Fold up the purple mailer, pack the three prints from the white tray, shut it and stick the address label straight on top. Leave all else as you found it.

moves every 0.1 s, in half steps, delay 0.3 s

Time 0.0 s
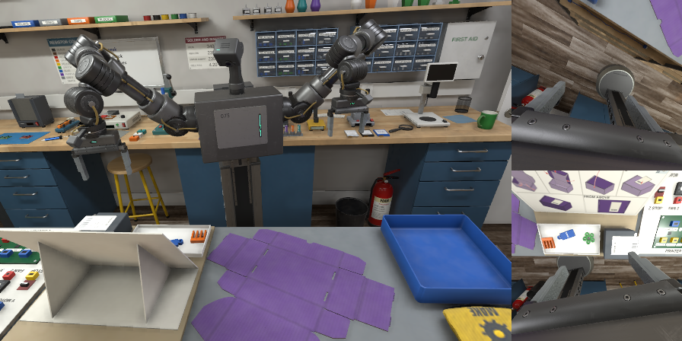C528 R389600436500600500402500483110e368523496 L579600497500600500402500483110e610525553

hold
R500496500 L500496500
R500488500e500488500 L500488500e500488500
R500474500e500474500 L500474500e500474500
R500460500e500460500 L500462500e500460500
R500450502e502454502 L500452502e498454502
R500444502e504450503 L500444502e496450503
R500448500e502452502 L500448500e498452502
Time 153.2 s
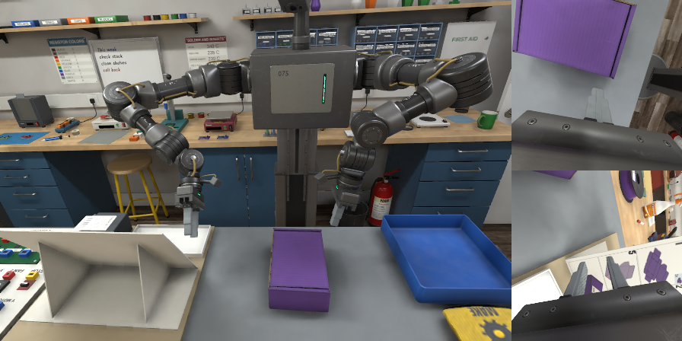C528 R447635409503561421489422439036e388564493 L553640419477597493507509599000e622541423

R419490547459504509500
R418492547461502511500
R416494548465500513500
R416496550472498514500
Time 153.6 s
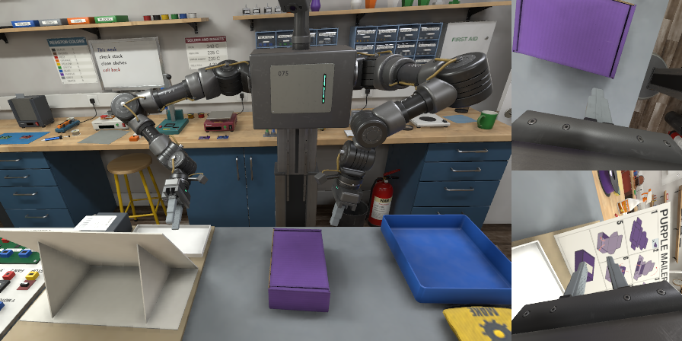C528 R431633419497539408493408461036e385572510 L553639419477597493507509599000e621541423

R414498550476496513500
R412500548480494513500
R411502546486490514500
R409502546492488517500
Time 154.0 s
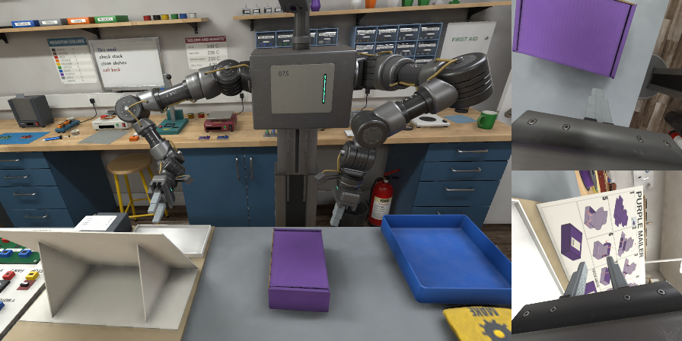C528 R414632429495519402501402481036e384572519 L553639419477597493507509599000e621541423

R405504547496488519500
R407506547498486518500
R405506547500486518500
R407506547502486518500
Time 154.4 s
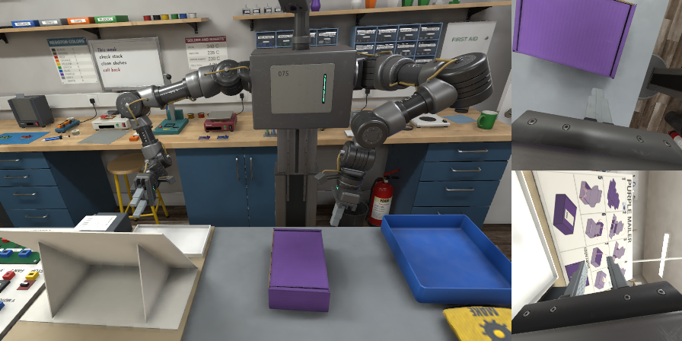C528 R396632438501510400513401491036e383569525 L553640419477597493507509599000e621541423

R407506547502486518500
R416504539500488516500e507526509
R432504531500490514500e510534511
R443504528500492512500e511542521
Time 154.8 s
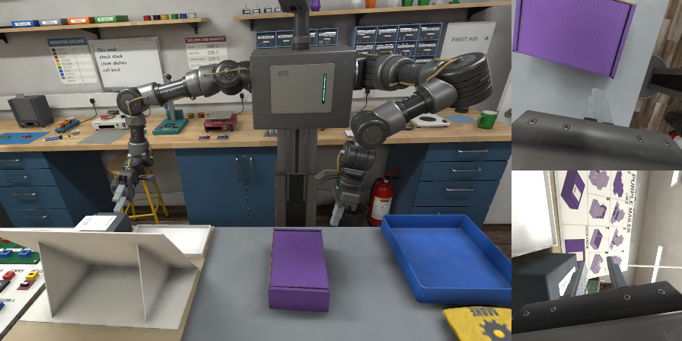C528 R377633448510511401526404492036e383569527 L553639419477597493507509599000e621541423

R451502525499492510500e513546522
R455502522501494508500e515546522
R460500519501494508500e517552520
R462500517499494508500e527564519
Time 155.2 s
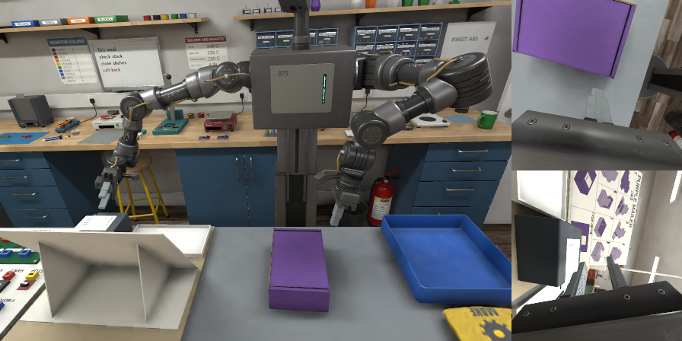C528 R363634454517512402535407494036e385577530 L553640419477597493507509599000e622541423

R463500513499494508500e535586507
R459506513501496508500e543592492
R461514513501498508500e538576485
R466520515501498506500e526548484
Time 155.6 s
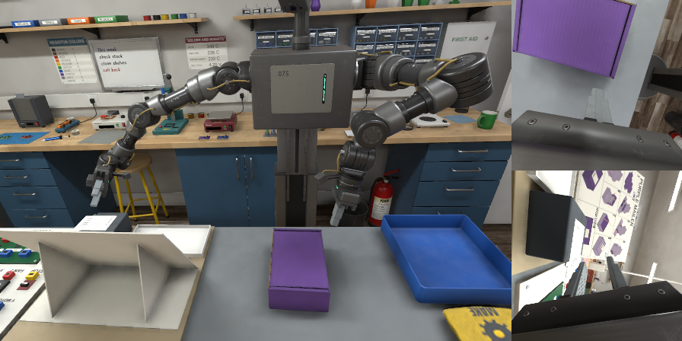C528 R355634458521514403540409496036e390590534 L553640419477597493507509599000e622541423

R469516510499496506500
R473516506499496506500
R485528496501496504500
R496538488
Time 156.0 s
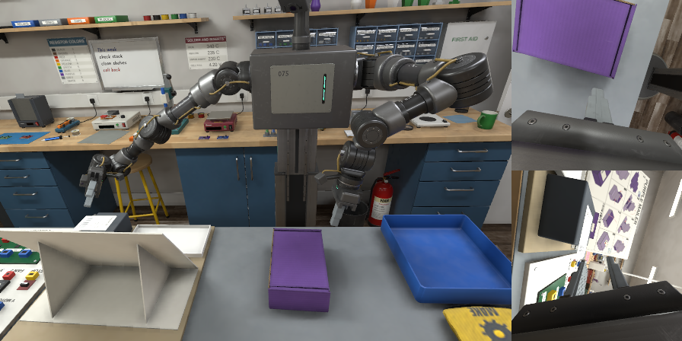C528 R348638461523516404545411496036e396601531 L553640419477597493507509599000e621541423

R502528488e505508489
R501512494e500502500
Re499498504
hold
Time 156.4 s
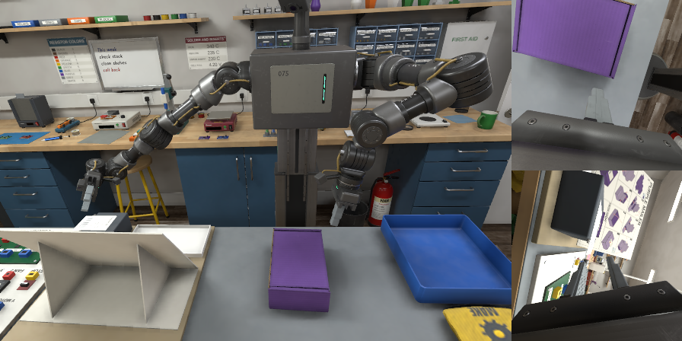C528 R345643460524516404547412497036e397604526 L553640419477597493507509599000e621541423

hold
R504502485
R506504471
R509504462
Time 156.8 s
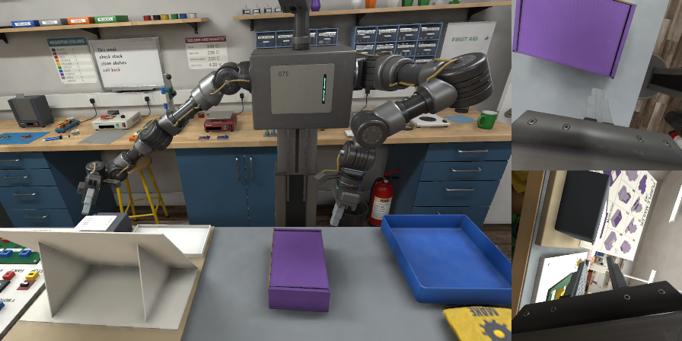C528 R345644460524516404547412497036e397603526 L553639419477597493507509599000e621541423

R509504462
R509506464
R508506469
R505504479
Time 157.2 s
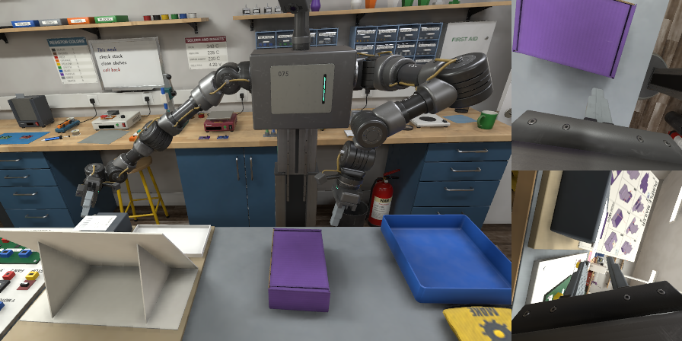C528 R347645454524516404547412497036e397603524 L553640419477597493507509599000e621541423

R503500492
hold
hold
hold
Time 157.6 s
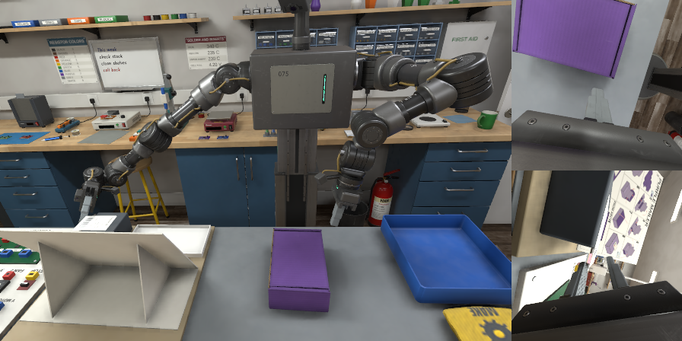C528 R348646449524516404547412497036e397604522 L553640419477597493507509599000e621541423

R500500500500500500464
R500500500
hold
hold
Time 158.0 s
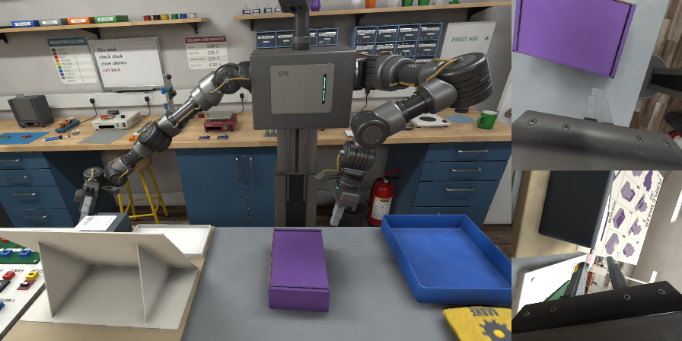C528 R348646449524516404547412497036e397604522 L553639419477597493507509599000e621541423

hold
hold
R498506500
R498502500
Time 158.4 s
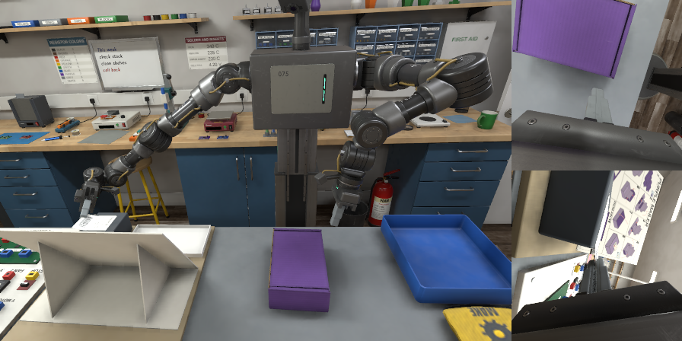C528 R348645449525515404547412498001e397603522 L553639419477597493507509599000e621541423

R498498500
hold
hold
hold
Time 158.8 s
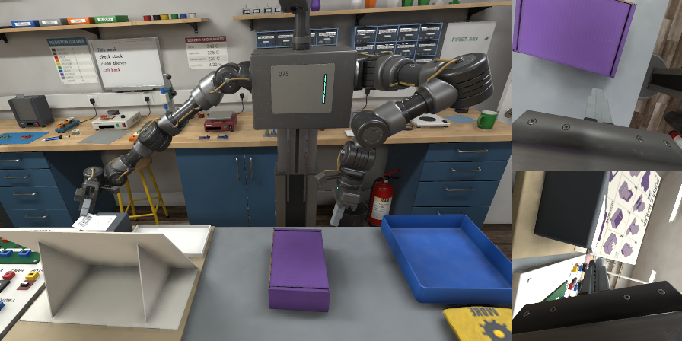C528 R349644449524515404546411497000e397603523 L553640419477597493507509599000e621541423

hold
R496480503
R495458505
R495438507
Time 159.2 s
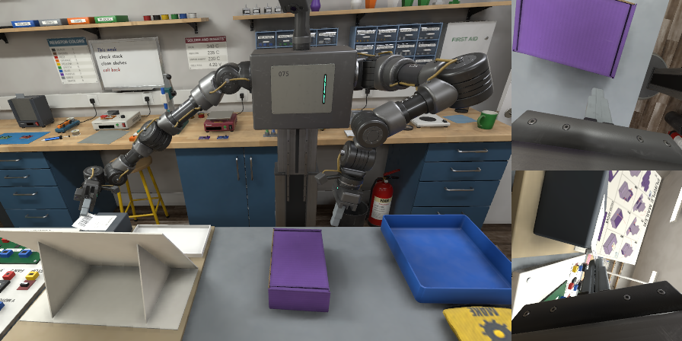C528 R349644449524516404547412497000e396603523 L553639419477597493507509599000e621541423

R505434505
R528434496498500502500
R555444489
R582466483501500504500
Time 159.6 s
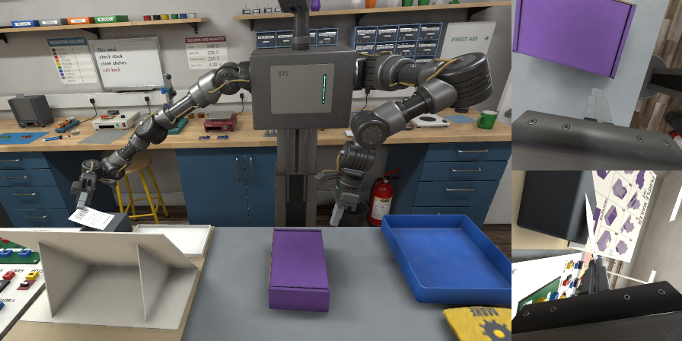C528 R348634450524516404547412497000e391593529 L552639419477597493507509599000e621541423

R602486476501500506500
R613498473501500506500
R617500470501500506500
R615500471501500506500
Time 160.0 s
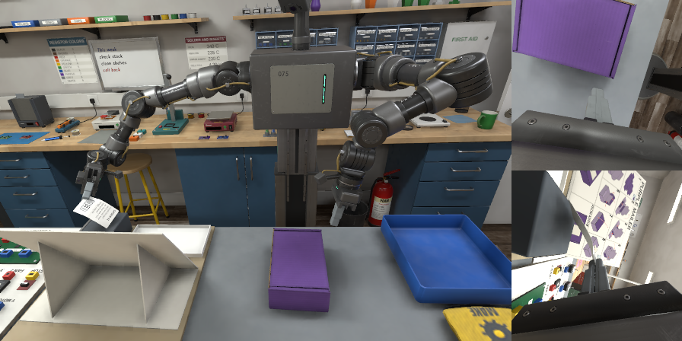C528 R362626446523517404549413497000e383568533 L553639419477597493507509599000e621541423

R615498471501498506500
R615496469501498506500
R615496469501498506500
R615498469501500508500
